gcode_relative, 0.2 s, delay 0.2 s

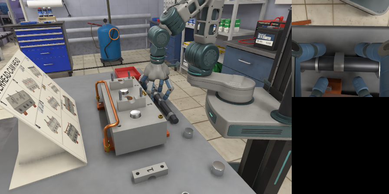R 407 -10 34, 4 -9 -99, 39 92 -7, 72, tips 0 -46 157, 46 0 158, 0 45 158, -45 0 157. Base. Camera 386 738 413, 8 -88 -47, -100 -8 -3

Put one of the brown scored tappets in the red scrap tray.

G91 G1 X-0.3 Y-0.3 Z37.5 A1.6 B0.6 C0.0 S72.2
